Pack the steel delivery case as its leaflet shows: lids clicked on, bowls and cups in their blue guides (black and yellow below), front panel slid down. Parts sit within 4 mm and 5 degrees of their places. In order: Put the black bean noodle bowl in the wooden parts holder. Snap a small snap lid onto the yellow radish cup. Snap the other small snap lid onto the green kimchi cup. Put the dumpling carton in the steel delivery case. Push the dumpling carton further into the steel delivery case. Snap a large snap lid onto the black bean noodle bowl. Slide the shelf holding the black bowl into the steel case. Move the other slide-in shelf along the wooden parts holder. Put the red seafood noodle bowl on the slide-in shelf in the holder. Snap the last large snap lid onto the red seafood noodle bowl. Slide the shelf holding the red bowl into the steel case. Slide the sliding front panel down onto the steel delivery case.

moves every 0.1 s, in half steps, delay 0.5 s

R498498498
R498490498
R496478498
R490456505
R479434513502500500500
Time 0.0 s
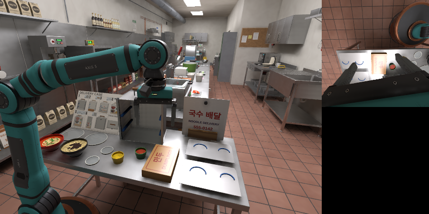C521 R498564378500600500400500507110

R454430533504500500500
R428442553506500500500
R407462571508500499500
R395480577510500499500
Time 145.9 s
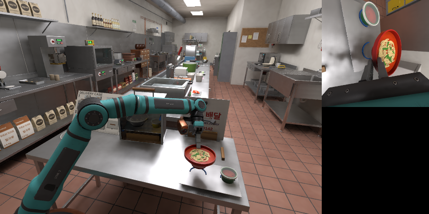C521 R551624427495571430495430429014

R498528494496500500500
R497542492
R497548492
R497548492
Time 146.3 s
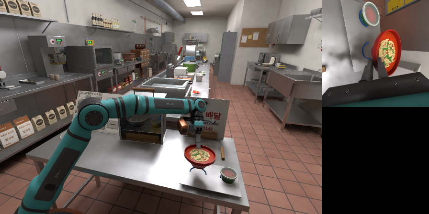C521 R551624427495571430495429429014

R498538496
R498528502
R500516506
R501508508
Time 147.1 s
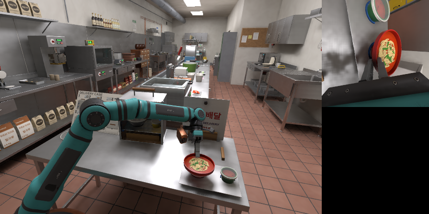C521 R551637426495570429495429430014

hold
R498500498502498500515
hold
hold
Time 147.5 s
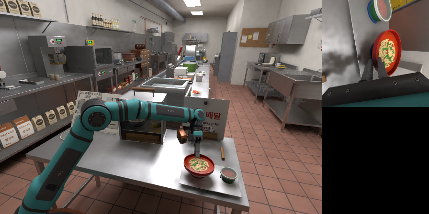C521 R552638427495570429495428430013

hold
R498496498
hold
hold
hold
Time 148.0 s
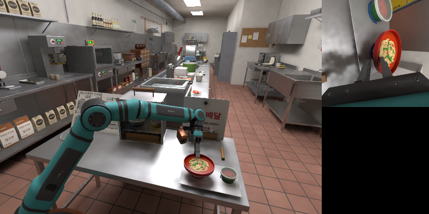C521 R552639427495570429496429430028

hold
R496496496
hold
hold
R498496498
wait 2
R498488506
R495478516500502498500
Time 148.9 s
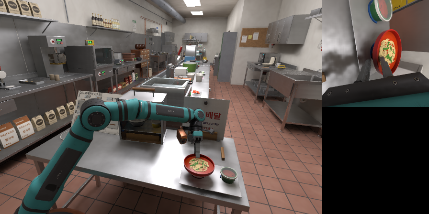C521 R551638427495570429496429430028

R477468521502508496500
R455462521504514494522
R425466509505522489500
R399474498508528487500
R377484490509534486500
R364486487512538484500
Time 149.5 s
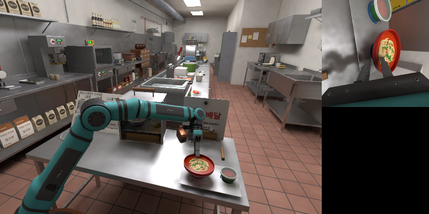C521 R551637429495570429495429430028

R356488489512542482500
R355490492513544482500
R352492495512544482500
R352494499512544483500
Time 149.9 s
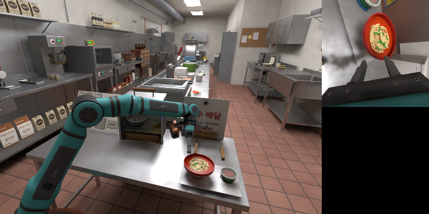C521 R538632430490573432481432429050

R351494504513544482500
R353494508513546482500
R355496512513546483500
R356498517514544483500
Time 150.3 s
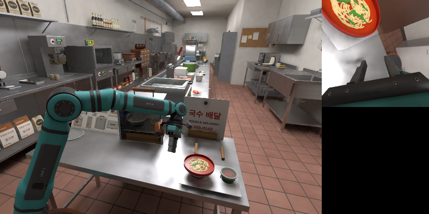C521 R515630429484579440457440432050

R355498523513544482500
R357498528513544482500
R358498533512544481500
R360500537512542483500
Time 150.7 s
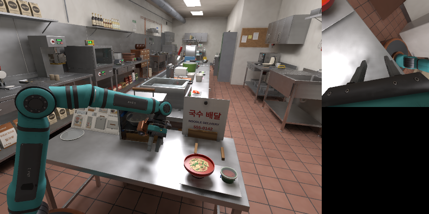C521 R490630430479584451435450443050

R362502545513542483500
R363502548512542484500
R366502555513540484500
R368504558512538483500
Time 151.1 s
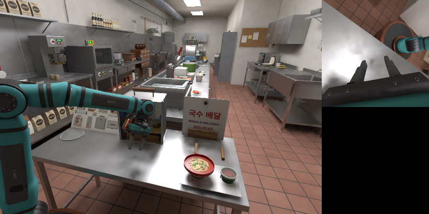C521 R463630434478591464415464461050

R371504562511536485500
R372504568511536484500
R375506573512534486500
R376506575511534487500
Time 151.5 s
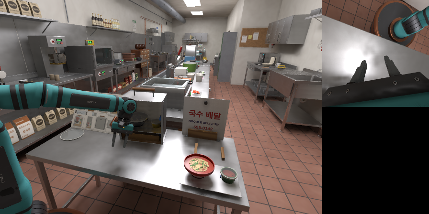C521 R442631441479594474406473479050

R381506577511530489500
R381508580511530489500
R384508584509526490500
R385510586508526490500
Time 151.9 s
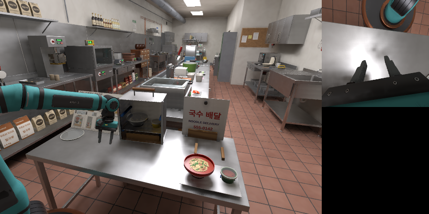C521 R421632452485597483401484498050

R387510588508522492500
R387512590508522492500
R389512591508520493500
R389514592506518494500
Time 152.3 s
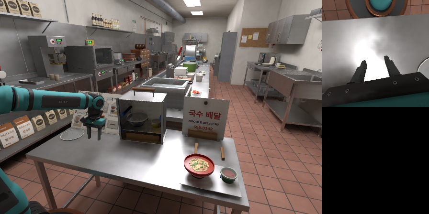C521 R400633465490599490402492516050

R388514592507514495500
R389516591505512496500
R389520589505512496500
R391522588503510497500
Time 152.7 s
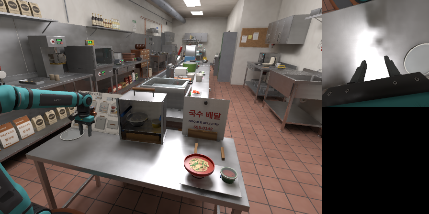C521 R379636482496600495405497530050

R400524577504508498500
R414526564
R440524542503502501500
R465524525
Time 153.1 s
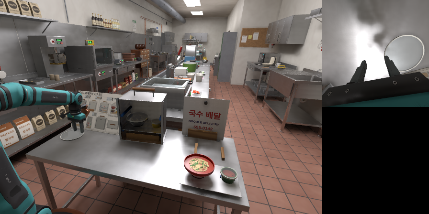C521 R363638496499600498407499537050

hold
R495508503
hold
hold
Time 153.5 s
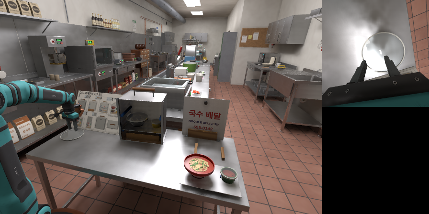C521 R347643508500600499409501541050

hold
hold
hold
R502498499
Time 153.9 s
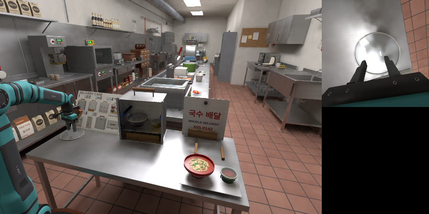C521 R344645510500600499409500541050

hold
R502498499
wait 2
R500500500500504500500
R498502501500510500500
R496506502502518499500
R495512503502524499500
R495522503502524499500
R497532502500520500500
R497532499
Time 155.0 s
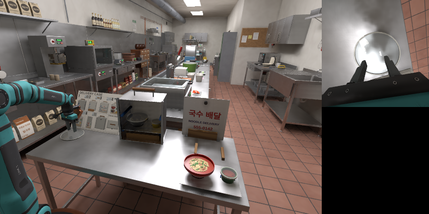C521 R344646511500600499409500541050

R501528497
R509516492
R521508481
R547504465
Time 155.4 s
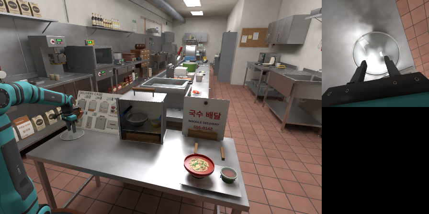C521 R343648511500600500415500552050

R569504452
R588504445
R597504440
R602504437
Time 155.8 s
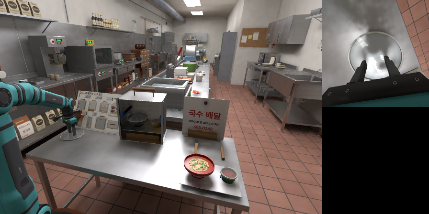C521 R344653511500600500417500556050

R603504434
R602504432
R602504432
R600504431
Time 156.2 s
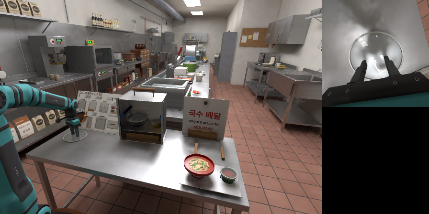C521 R355653504500600500417500556050

R599504429
R598504427
R597504429
R597504429
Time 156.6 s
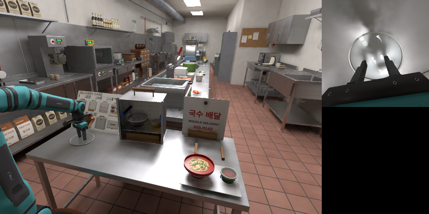C521 R370653495500600500417500556050

R597504429
R599504429
R600504431
R603504434
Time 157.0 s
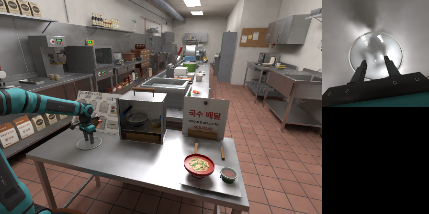C521 R387653483500600500417500556050

R604504436
R605504440
R606504442
R607504443
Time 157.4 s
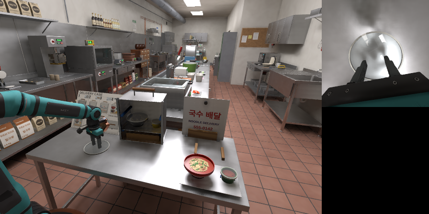C521 R403653472500600500417500556050

R607504443
R607504443
R608504445
R607504443
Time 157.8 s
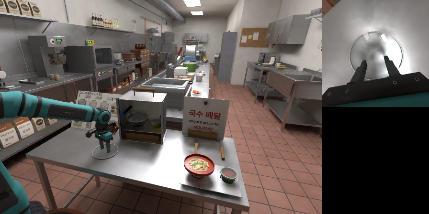C521 R420653461500600500417500556050

R606504442
R605504437
R603504434
R601504431
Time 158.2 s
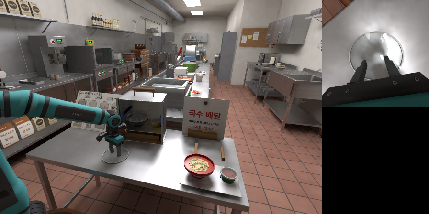C521 R441653451500600500417500556050

R597504429
R595504427
R593504424
R592504422
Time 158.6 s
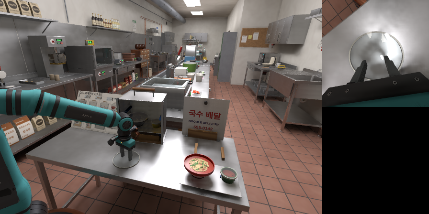C521 R456653443500600500417500556050

R589504422
R586504424
R579504428
R564504441
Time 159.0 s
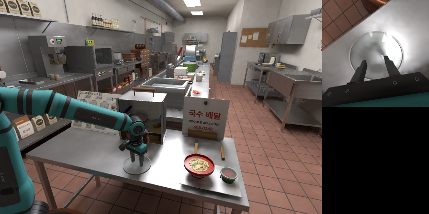C521 R475653430500600500417500556050

R544504458
R523504474
hold
hold
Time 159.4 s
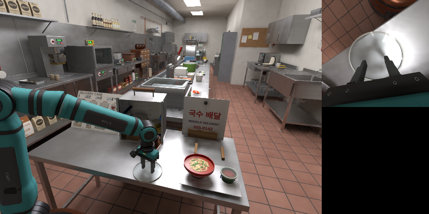C521 R488653419500600500417500556050

hold
R501492497
R501478497503502501500
R498464497509506503500
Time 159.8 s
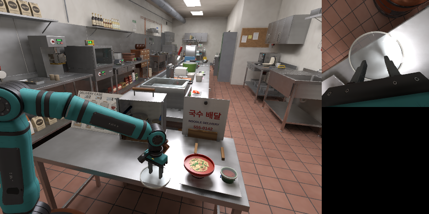C521 R497653411500600500417500556050

R494454495519512506500
R491458487529518509500
R489466481533524511486
R488472477537526513500
R488476474538526514500
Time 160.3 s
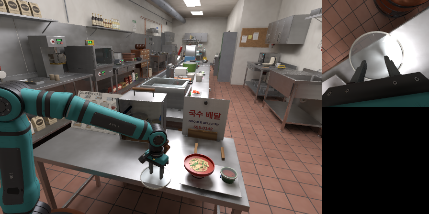C521 R498652411500600500417500556050

R489480473540526514500
R490484472540526514500
R490486472539526515500
R489488472539528514500
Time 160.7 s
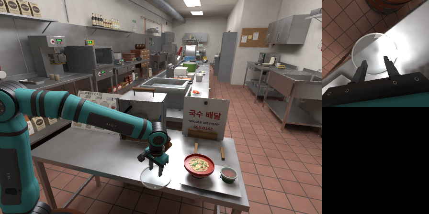C521 R497645409496599514423488563037

R489490472539528514500
R489490472539526513500
R491492473539526513500
R492494473537526515500
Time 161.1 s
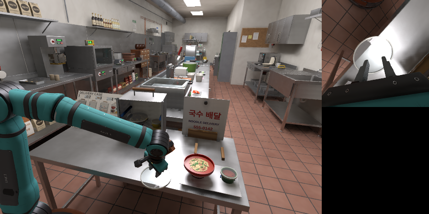C521 R495642405492593537436467569036

R493496474537526515500
R492498475539526514500
R492500475539526512500
R493500475538526513500
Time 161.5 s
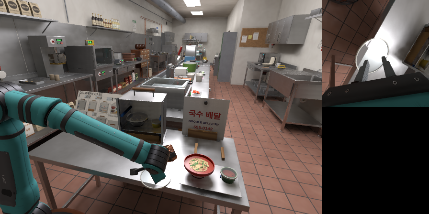C521 R493640400493579561452444567036

R493502476538526513500
R493504476538526515500
R492506477539528514500
R494510481538528514500
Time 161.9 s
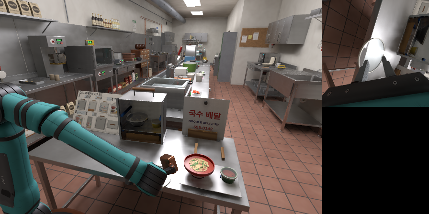C521 R492640396497563578468426559036

R494510484538526513500
R495510485538526513500
R495510486536524512500
R496508488533522513500
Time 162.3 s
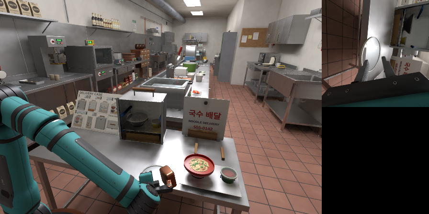C521 R492641392505546588481414546036

R498506492525518509500
R499502496517512506500
hold
R498498499
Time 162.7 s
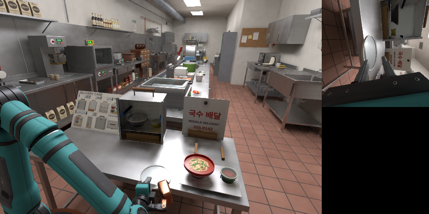C521 R491643389517527595495404528036

hold
hold
hold
hold
